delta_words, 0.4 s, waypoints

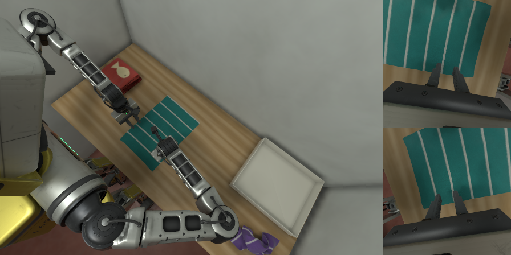R -85 800 185, -23 95 20, 68 1 73, 29. L -215 798 308, 23 95 -21, -68 0 -73, 29. Base. Camera 1653, 7 94 35, 100 -8 0

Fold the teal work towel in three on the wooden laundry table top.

R right 8 down 56 away 13 tipnear 1 ccw 1 tipright 2 L right 12 down 60 away 6 tipaway 1 tipleft 1 B500500500
